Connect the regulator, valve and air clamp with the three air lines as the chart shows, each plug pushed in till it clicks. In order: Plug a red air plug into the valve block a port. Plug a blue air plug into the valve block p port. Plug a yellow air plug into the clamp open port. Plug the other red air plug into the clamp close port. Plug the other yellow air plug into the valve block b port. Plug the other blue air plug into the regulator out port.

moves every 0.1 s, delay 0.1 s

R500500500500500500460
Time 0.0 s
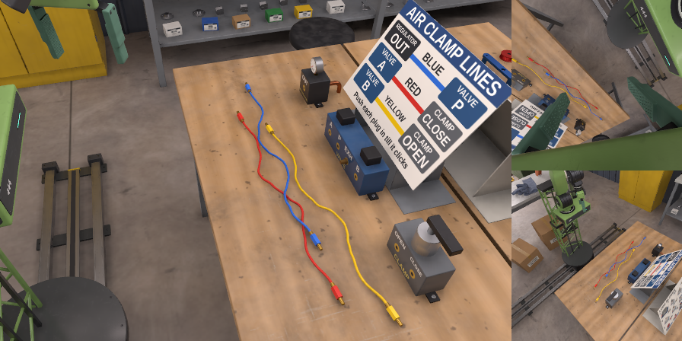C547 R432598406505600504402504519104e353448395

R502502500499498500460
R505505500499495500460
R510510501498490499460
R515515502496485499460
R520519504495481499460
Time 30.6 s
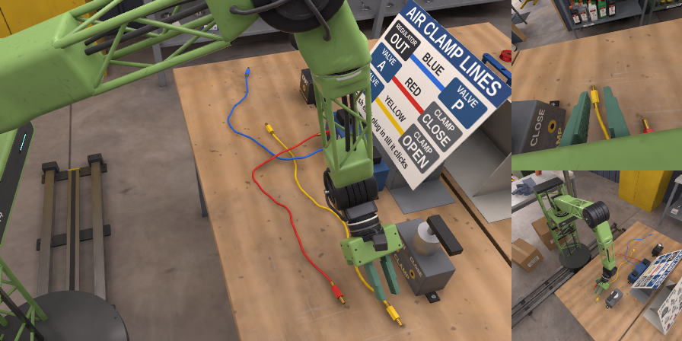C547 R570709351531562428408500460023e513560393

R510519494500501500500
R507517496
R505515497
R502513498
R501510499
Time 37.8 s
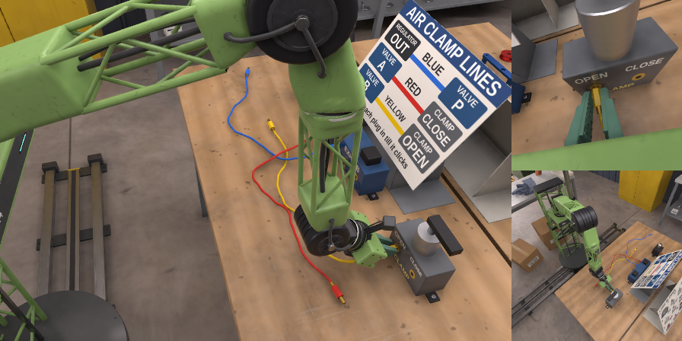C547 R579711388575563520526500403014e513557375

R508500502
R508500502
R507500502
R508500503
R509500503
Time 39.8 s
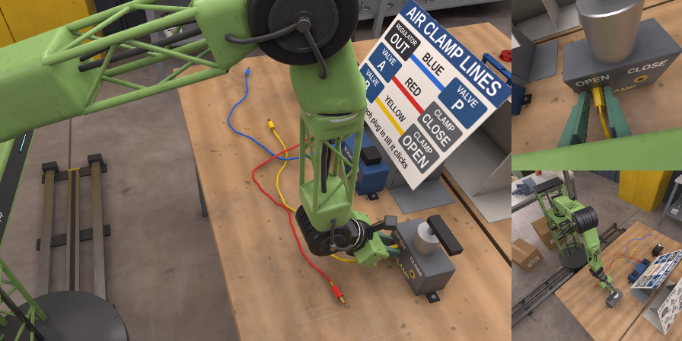C547 R580711388575562521526500403026e513557375

R496493498
R491488497500501500500
R486483494500506500500
R482483491500512500500
R481484488500518500497
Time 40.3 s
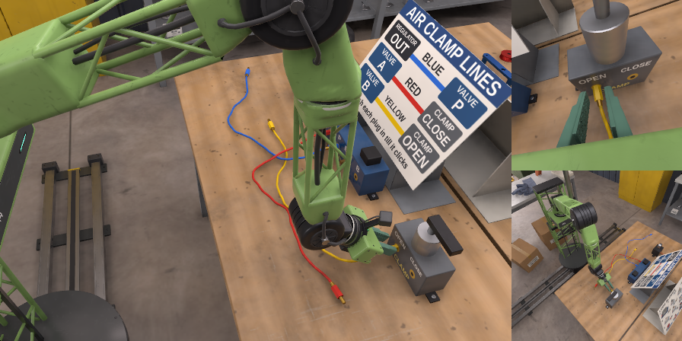C547 R575704385577562514517501402026e510550377

R481488487500524500500
R481492486499527500500
R480494485499528501500
R479497484500529501500
R479499485500529500500
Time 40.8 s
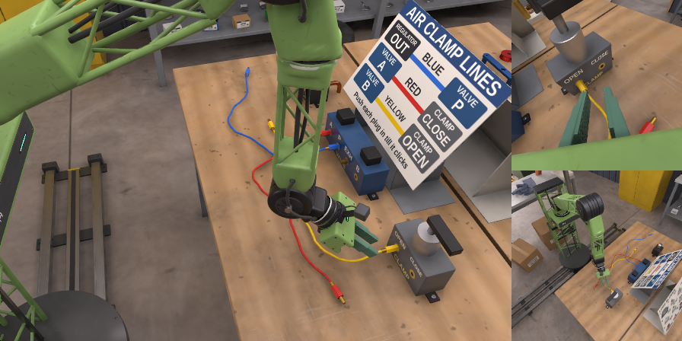C547 R564699377574563477470501405023e507544391

R478501486499529500500
R477502485499529501500
R476503486500529501500
R475504486500528500500
R475506488500526500500
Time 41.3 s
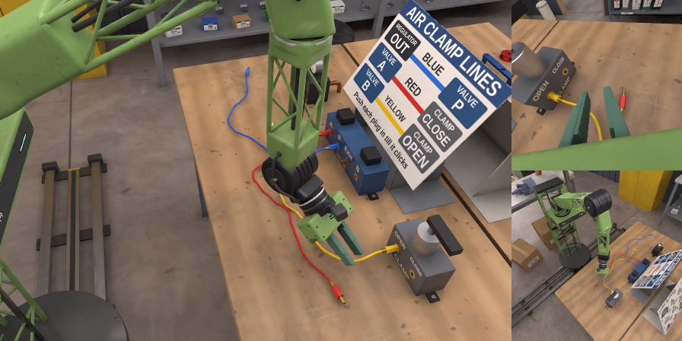C547 R550700369551563441423501436023e506545403

R477507489500524501500
R483508491500518501500
R489507495500512500500
R495505498
R499502500499502500500
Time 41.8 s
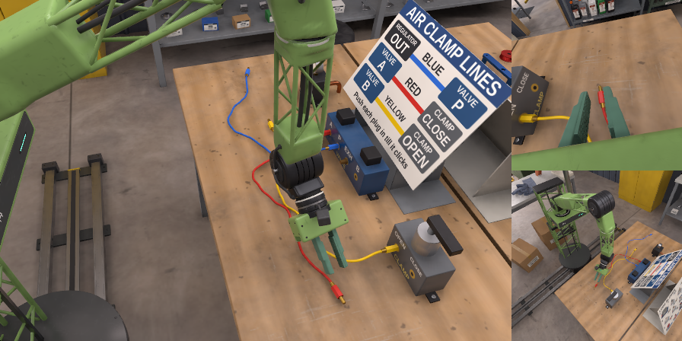C547 R544704366535563431410501455023e507549407

hold
hold
hold
R501506498
R503513496500501501500
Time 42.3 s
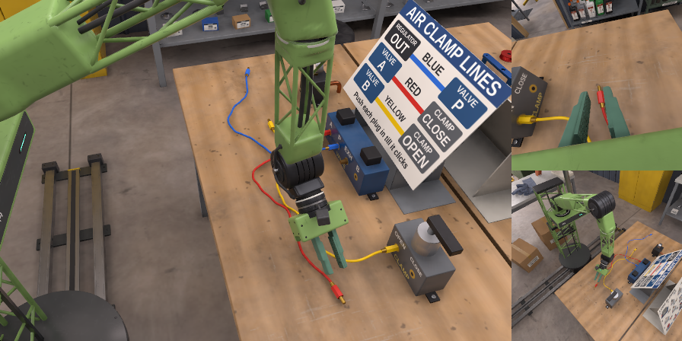C547 R544704365535563430410501456023e507550407

R504520493500502501500
R504523493
R504523494501501500500
R503521496
R501516497
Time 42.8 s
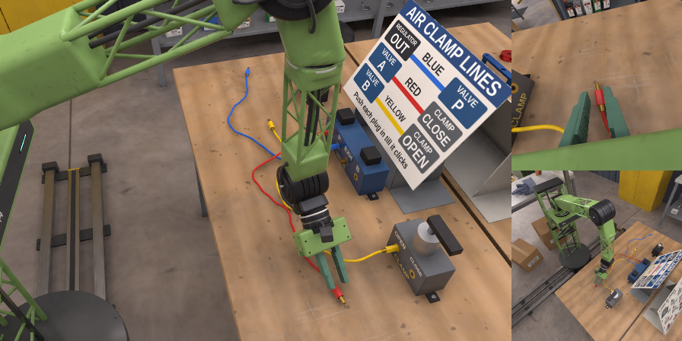C547 R546716362532564430409500458023e512561404

R500513499
hold
hold
R500500500
R500501500500500500477
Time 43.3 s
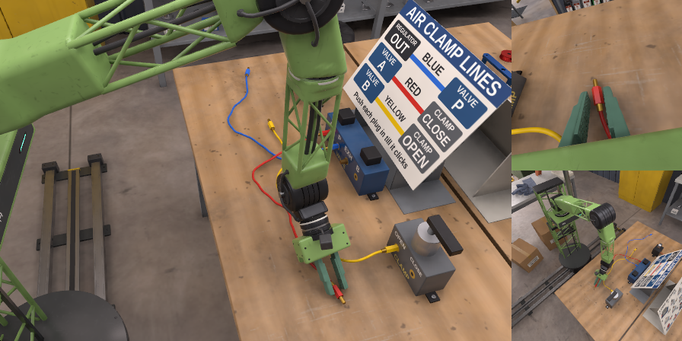C547 R546719362533564430409500458023e513564404

hold
hold
hold
hold
hold
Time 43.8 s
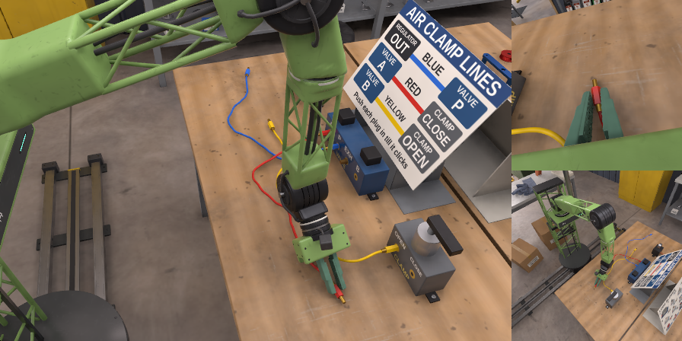C547 R546720362533564430409500458014e513564404

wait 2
R501493500500499500500
R502485500500497500500
R503482500500492500500
R504484501500486500500
R506484502500482500500
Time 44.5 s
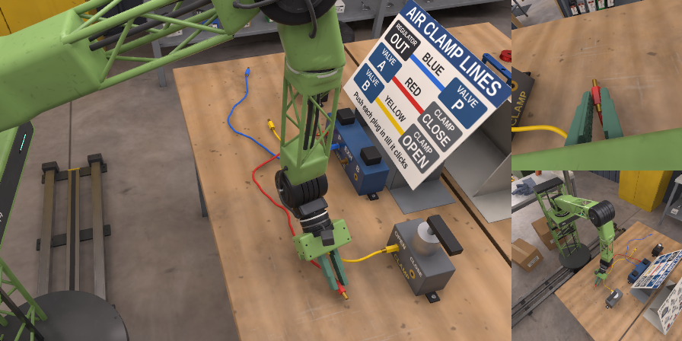C547 R547713362541564434415500447014e511557402

R508482503500479499500
R510482502500476499500
R512484502500473500500
R514485502500472500500
R516488502500472499500
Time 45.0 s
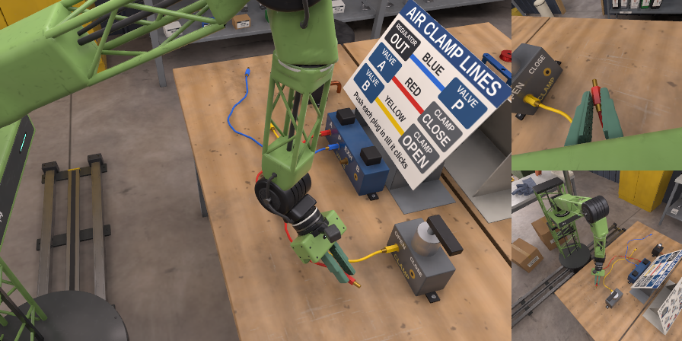C547 R552704364563563455442500418014e508548390

R518492502501472500500
R519495502501473500500
R519497501501474499500
R518500502501475499500
R515500502500478500500
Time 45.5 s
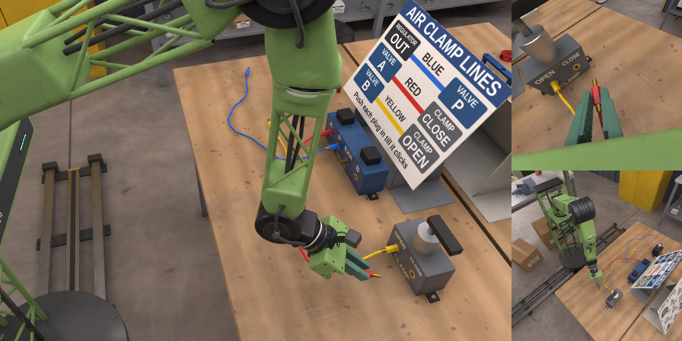C547 R562701365577563491488500401014e507546369

R513500502500482500500
R512500502500485500500
R511500502500487500500
R510499503501489500500
R508500502501491500500
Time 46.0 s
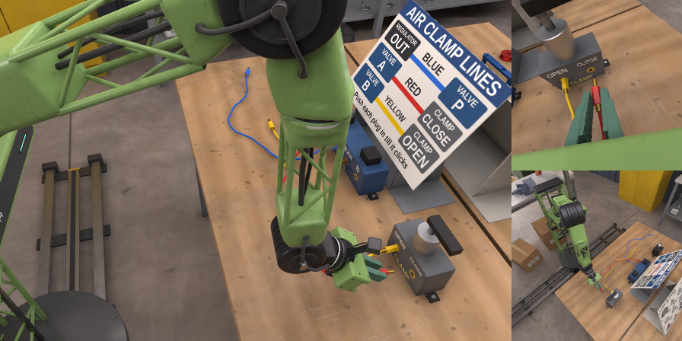C547 R569701366576563514518500402014e507546359

R507500502500494500500
R505500502500495500500
hold
hold
hold
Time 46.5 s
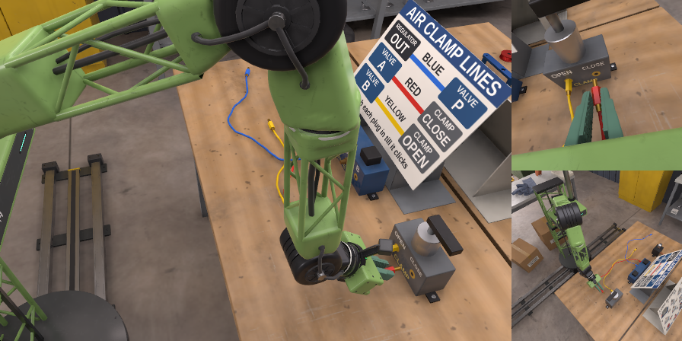C547 R571701367575563521527501404014e507547356

hold
hold
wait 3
R502505501
R505510502
R508516502
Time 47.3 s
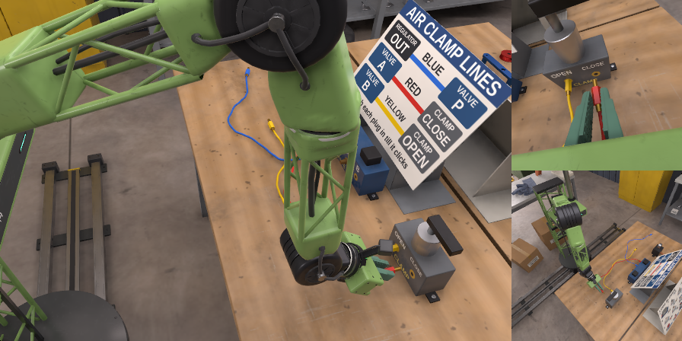C547 R572702367575563521527501404014e508549357

R510519503499500501500
R512518503
R512513504
R510508503
R508504502
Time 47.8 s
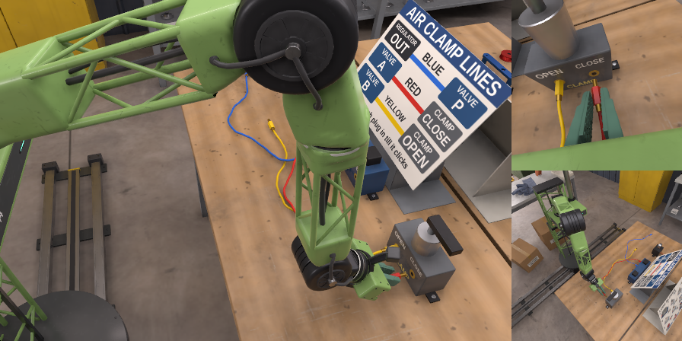C547 R578711369574564521527500404014e511557359

R505501501
hold
hold
hold
hold
hold
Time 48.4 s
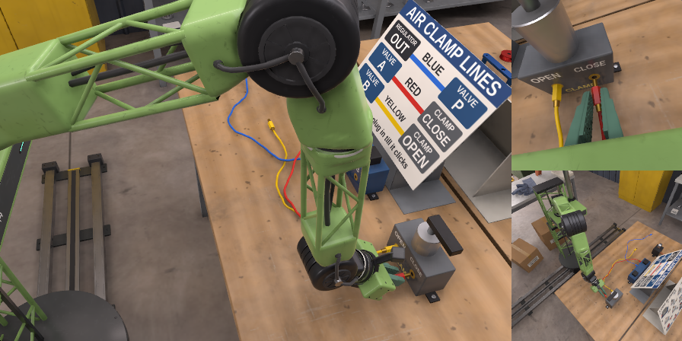C547 R579711370574564520527500404014e511557359

R501499500
R503499500
R505499500
R505500501
R505500502
R506500502
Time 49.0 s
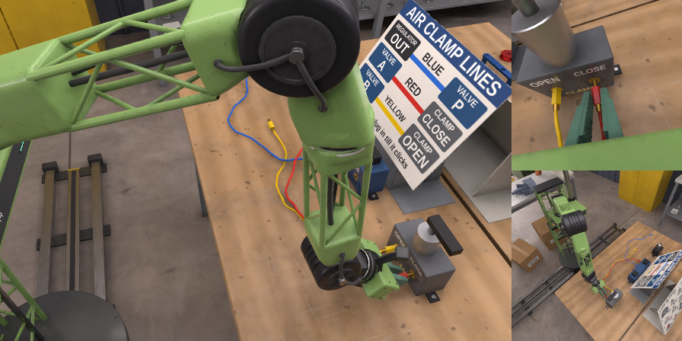C547 R581711370574564521527500404014e512557360

R506500501
R507500501
R508500502
R507499502
R508499502
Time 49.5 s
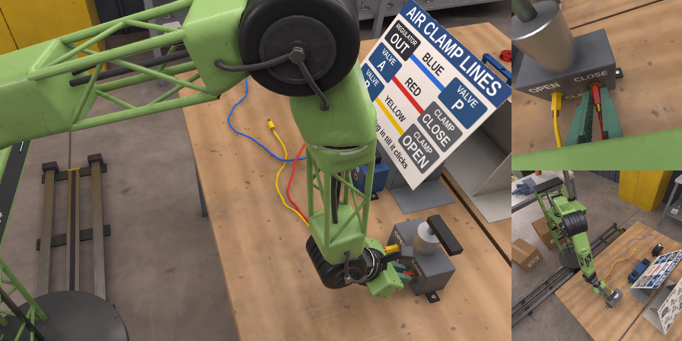C547 R583711370574564521527500404014e512558360

R508500502
R508500502
R507500502
R509500502
R501500500500500500500
R500500500500500499500
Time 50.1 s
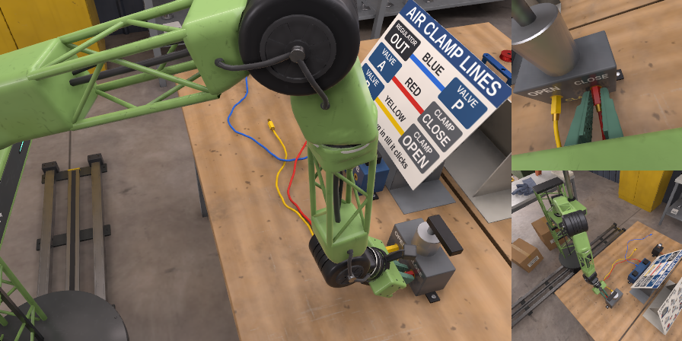C547 R584711371573565520527500404014e512557361

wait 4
R500499500
R499499500
R498499500
hold
hold
R499499500501500499512
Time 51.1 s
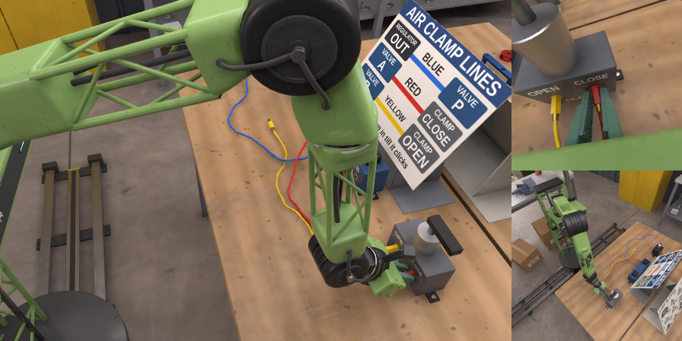C547 R584711371574564520526500404014e512558361

R500499500
hold
R500499500
R496494500
R491487500
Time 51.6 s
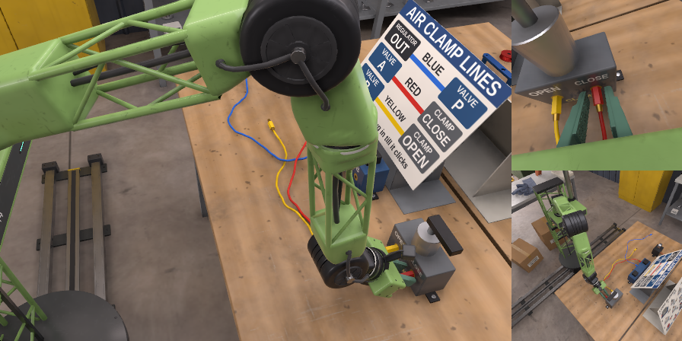C547 R584710371575563521526501404026e512557360

R483479506500497500500
R477475515500494500500
R472479532500490500497
R469486548500486500500
R471494557500483500500
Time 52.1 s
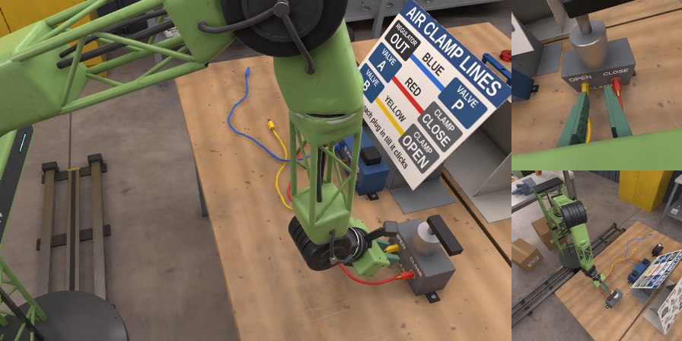C547 R571699384571563531540500408023e507545366

R472498560500481500500
R473501561500479500500
R472502561500479500500
R471501561501478500500
R471501561501477500500
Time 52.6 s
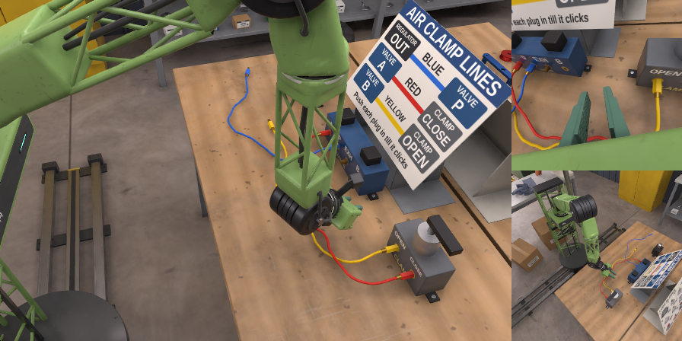C547 R556699416555563555571499429023e507544381

R471502560500477500500
R470502560500476500500
R470501560500476500500
R470501559501477500500
R470501559501477501500
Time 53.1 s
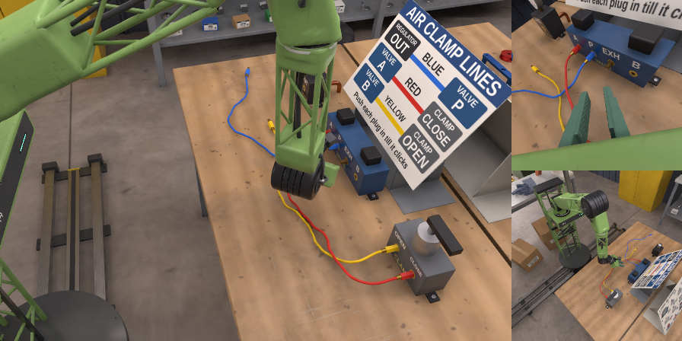C547 R539699449528563573594499465023e506545400

R470502559500477501500
R469501558500478500500
R469501557501479500500
R470501556501480500500
R472501555500482500500
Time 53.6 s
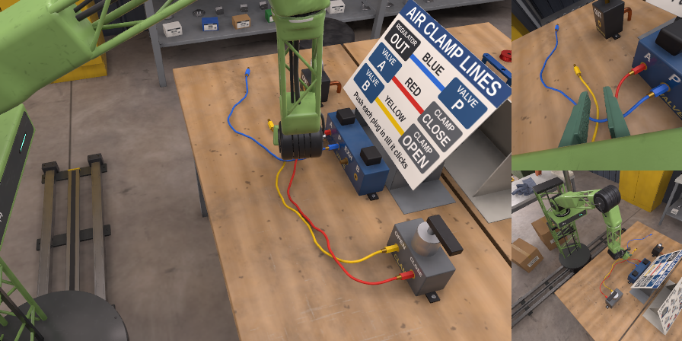C547 R521700483495563578600499508023e502547424

R474502551500485500500
R477504544500487500500
R484507531500491500500
R490508518500495500500
R496505507501497500500
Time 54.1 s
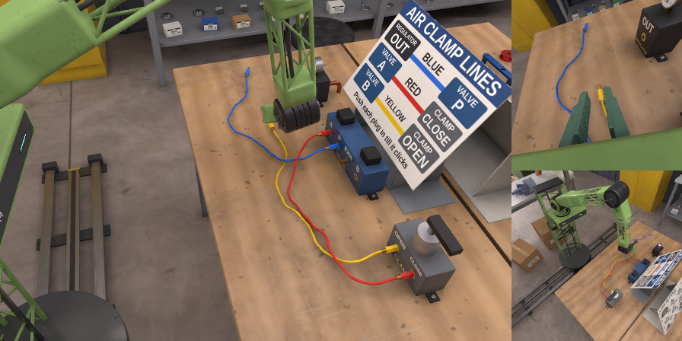C547 R512703500481563575597499525023e497551441

hold
hold
R500500500
hold
hold
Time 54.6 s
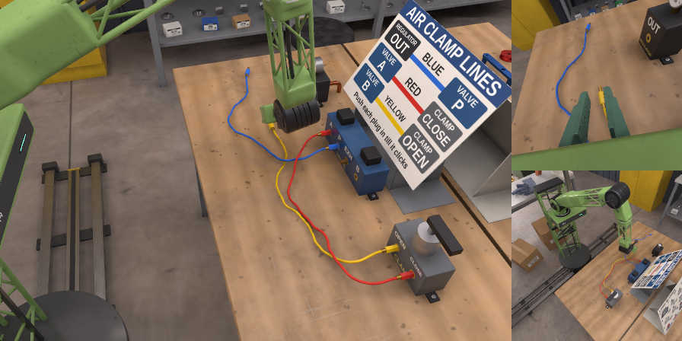C547 R512703501480562576597499526023e498552441

hold
R500506502
R500513505499501501500
R499521507
R498524508
R499524507
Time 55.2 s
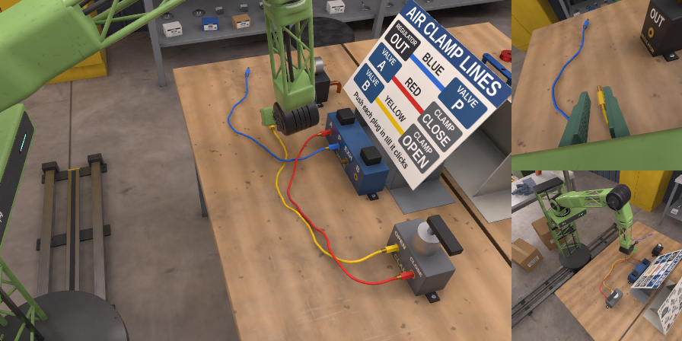C547 R511710503480563575597500525023e499559445

R500521505
R499517502
R500513501
R500507500
hold
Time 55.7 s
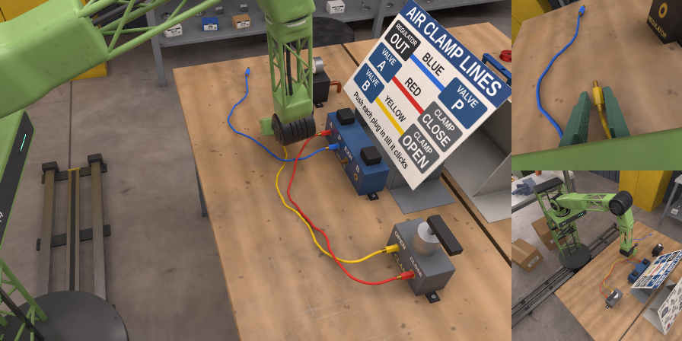C547 R511719505480563575597500525023e501567447

hold
R500499500500500500477
R500500500
hold
hold
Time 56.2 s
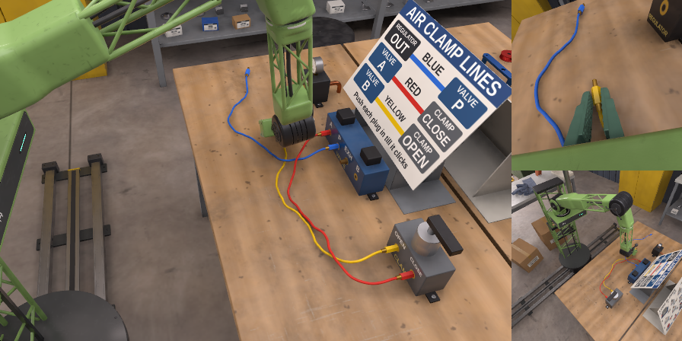C547 R511719505480563575597500525015e501566447

hold
hold
hold
hold
R500492500499501500500
R502482498499503500500
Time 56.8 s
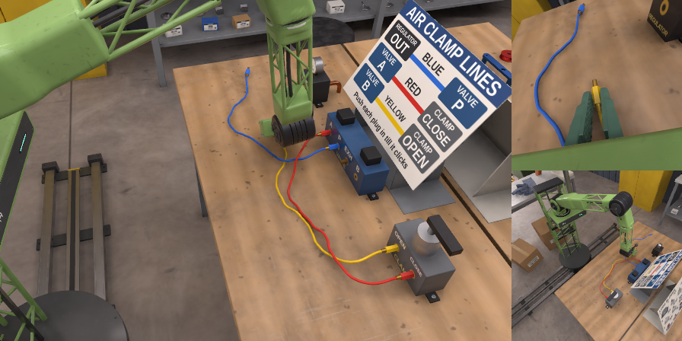C547 R511718505481563575597500525014e501565447

R505470493500510500500
R511465486500517500500
R517469474500523500500
R521477465500526500500
R524488460500527500500
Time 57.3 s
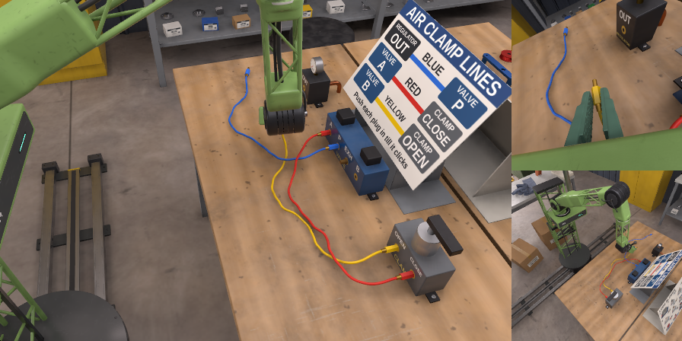C547 R518703494507563577600500491014e497548438

R523495460500527500500
R523499460500527500500
R523500460500528499500
R522499459499528499500
R521500458499528500500
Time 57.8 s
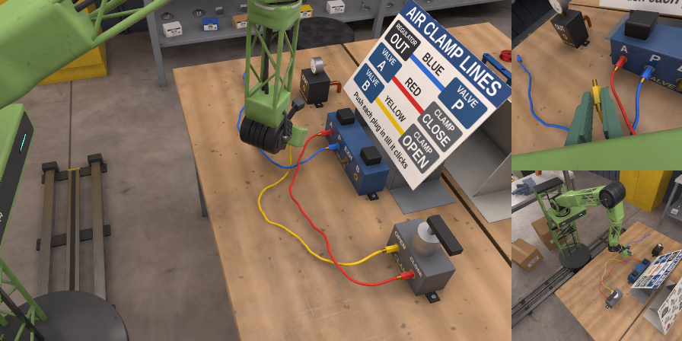C547 R531701472544563564583500444014e499546430

R521500457499528500500
R522501455499527500500
R522500454499527499500
R523500454500527499500
R523500460500523500500
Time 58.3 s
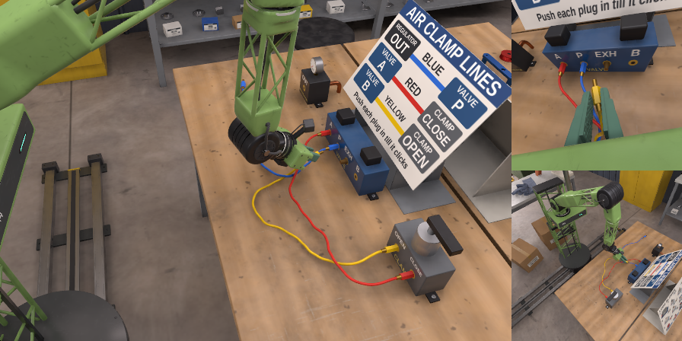C547 R543701447569563535545500411014e500545425

R522500469499517500500
R519500482499512500500
R515501492499508500500
R508500498
hold
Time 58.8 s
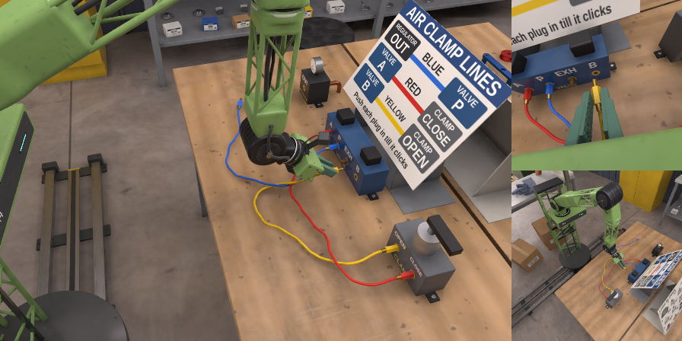C547 R551701438575563520526500403014e500545424

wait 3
R500500500
hold
hold
R502505500
R504510501
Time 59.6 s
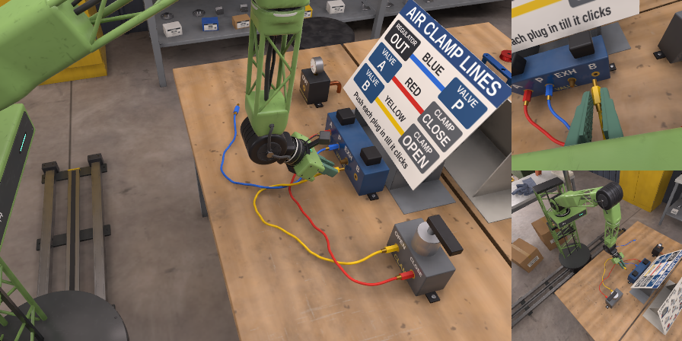C547 R552701438575563520526499403014e501546424

R508516502
R510519503
R512518503
R512514503
R510507503
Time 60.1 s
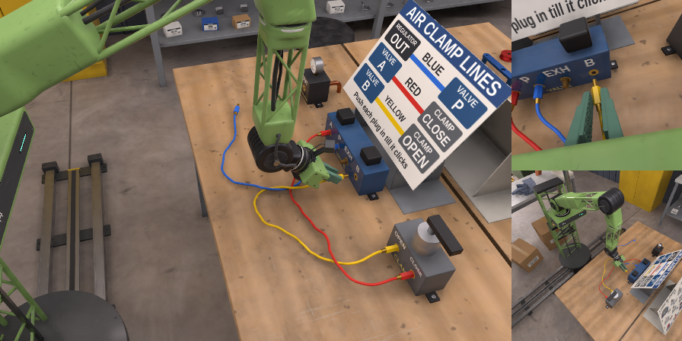C547 R557710440575563520526499403014e505554425

R508503502
R505501501
hold
hold
hold
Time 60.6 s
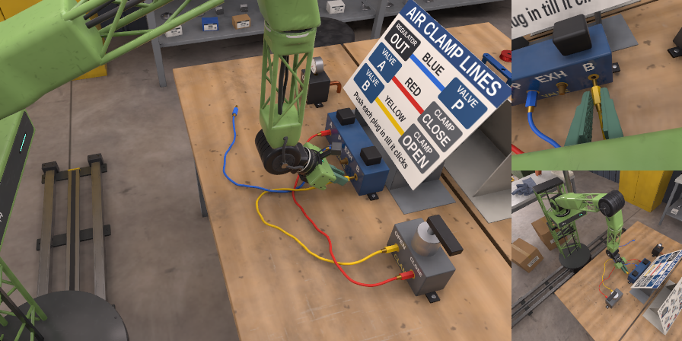C547 R560711440575563520526499403014e505555425

R501499500
R502500501
R504500502
R505500502
R505500501
R505500501
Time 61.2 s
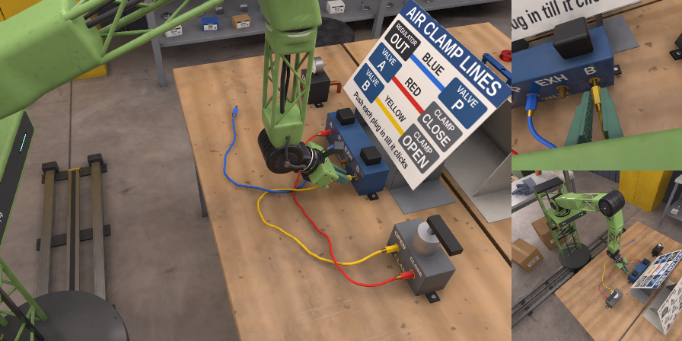C547 R562711441575564520526499403014e505555426

R506500502
R507500502
R508500502
R507500502501500499500
R507500502
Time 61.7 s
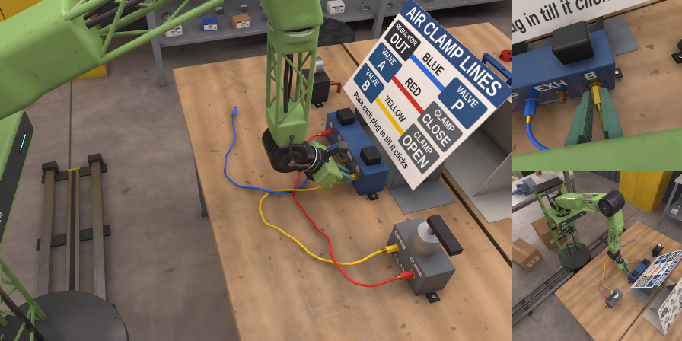C547 R564711441574564520526500403014e505556425

R508500502
R509500503
R508500502
R508499502
R509499503500500499500
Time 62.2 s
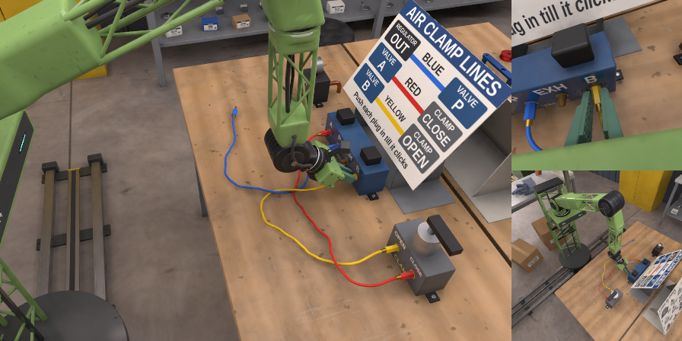C547 R565711442574564520526500403014e505556425

R501500500500500499500
hold
hold
hold
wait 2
R499500500
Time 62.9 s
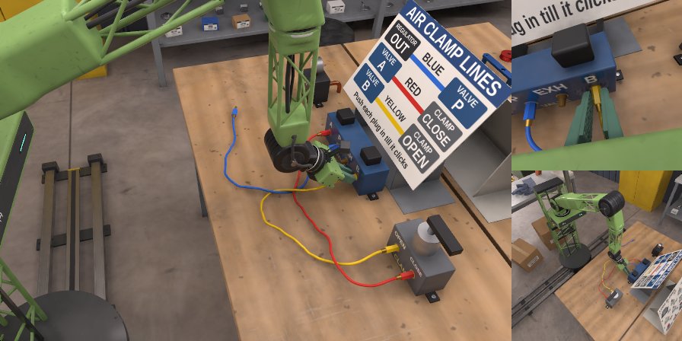C547 R565711442575563520526500403014e505556425

hold
R498500499
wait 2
R499500500500500500512
R500500500
hold
R499498500
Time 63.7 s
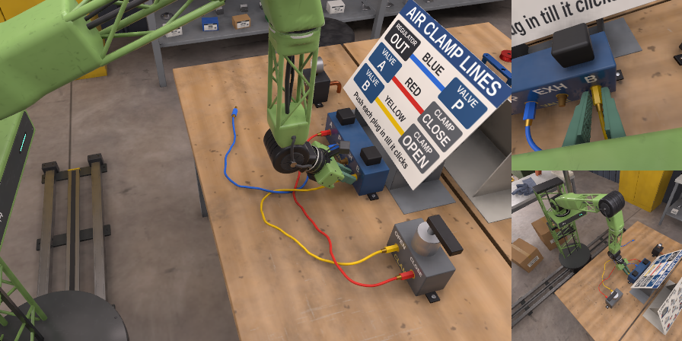C547 R565711442575563520526500403026e505556425

R496493499
R491487498
R484482500500495500500
R479479503500490500500
R474480506500483500497
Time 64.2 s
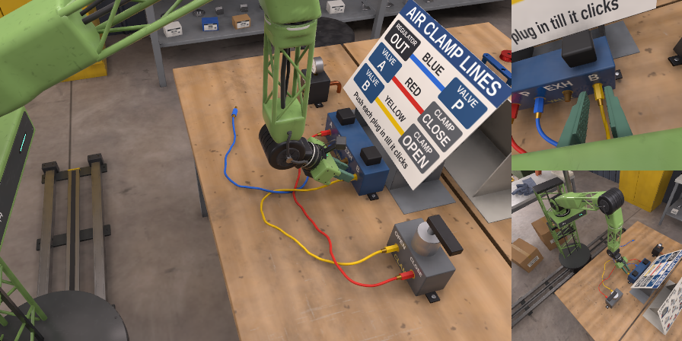C547 R558703442573563525533500406026e503548423

R470486510500477501500
R468493513500474501500
R468499516500473500500
R469504516501475500500
R472506514501479501500
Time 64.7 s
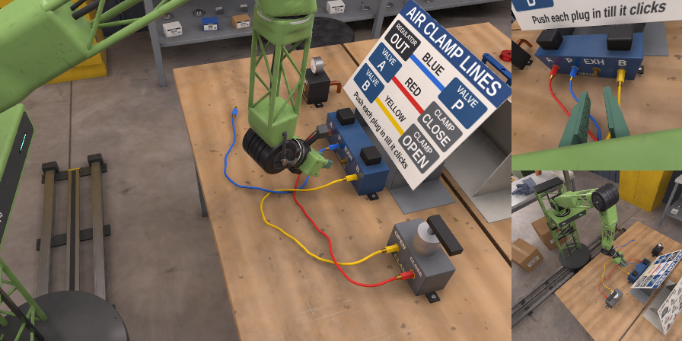C547 R543700448557563552567499426023e503544414

R479509510500484501500
R486510506500489501500
R493507503500494501500
hold
hold
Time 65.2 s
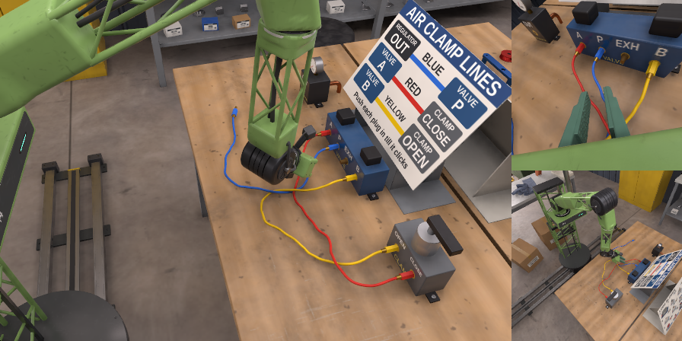C547 R535704452544564562581500442023e505547412

hold
hold
hold
B500499504
B501496514
B501492529
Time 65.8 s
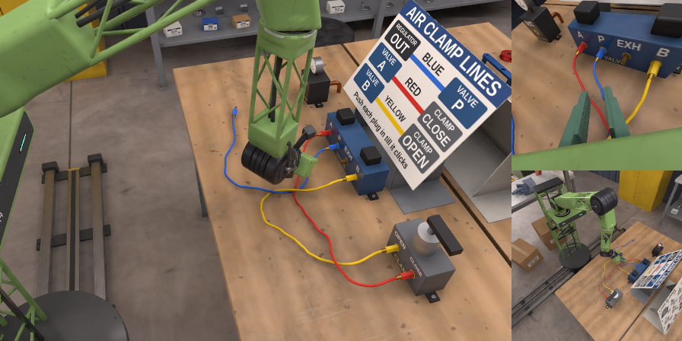C547 R534703453544564563582500443023e505547414

B501487544
B501484556
B501481564
B500480569
B499479571
